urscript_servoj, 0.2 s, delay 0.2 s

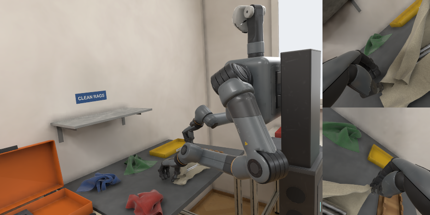R joints 29 40 -68 123 4 -91 85, 456 -52 107, 0 -1 -100, 99 -12 0, 0, tips 15 42 124, 24 49 125, 6 47 124, -13 48 121. L joints -34 18 -27 120 -27 -36 38, 402 189 21, 25 -1 -97, -97 2 -25, 19, tips 16 -29 123, 25 -65 124, 6 -65 124, -14 -66 121. Torso joints 729. Base. Camera -297 927 502, 69 -71 -13, -72 -69 -8
servoj([0.4979, 0.6981, -1.1817, 2.1510, 0.0645, -1.5818, 1.4899]) # right
rq_move(255) # right
set_thumb([0.015, 0.042, 0.124]) # right
set_index([0.024, 0.049, 0.125]) # right
set_middle([0.006, 0.047, 0.124]) # right
set_ring([-0.013, 0.048, 0.121]) # right
servoj([-0.5894, 0.3145, -0.4768, 2.0932, -0.4784, -0.6303, 0.6645]) # left
rq_move(204) # left
set_thumb([0.016, -0.029, 0.123]) # left
set_index([0.025, -0.065, 0.124]) # left
set_middle([0.006, -0.065, 0.124]) # left
set_ring([-0.014, -0.066, 0.121]) # left
set_torso([0.729])
set_base([0.000, 0.000, 0.0000])

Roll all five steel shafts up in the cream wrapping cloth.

servoj([0.4998, 0.6962, -1.1806, 2.1470, 0.0672, -1.5808, 1.4888]) # right
set_thumb([0.021, 0.075, 0.108]) # right
set_index([0.022, 0.029, 0.115]) # right
set_middle([0.006, 0.038, 0.119]) # right
servoj([-0.5833, 0.3095, -0.4737, 2.0730, -0.4794, -0.6189, 0.6668]) # left
rq_move(203) # left
set_thumb([0.016, -0.029, 0.124]) # left
set_ring([-0.015, -0.066, 0.121]) # left
set_base([0.000, 0.000, -0.0002])
